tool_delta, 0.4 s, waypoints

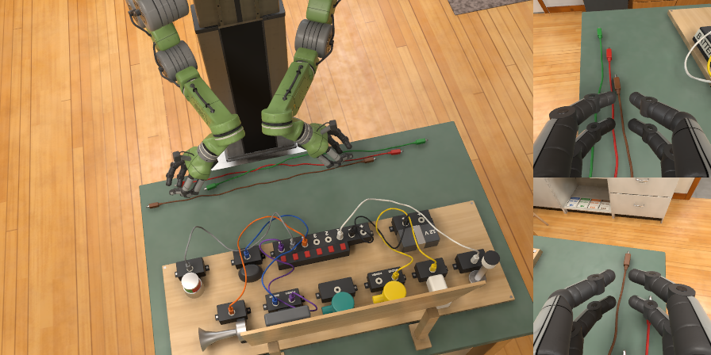R -363 1423 783, -66 71 -27, -37 0 93, 15, tips 18 -15 147, 18 15 146, -18 16 147, -18 -16 147. L 109 1425 875, 71 71 2, 2 0 -100, 15, tips 18 16 147, 18 -15 146, -18 -16 147, -18 16 146. Base. Camera 1496, -7 87 49, 100 8 0

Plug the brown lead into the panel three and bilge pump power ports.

R500500500500500500499t500500500i500500500m500500500r500499500 L521494543506518495500t500500500i500500500m500499500r500500500 B500501500
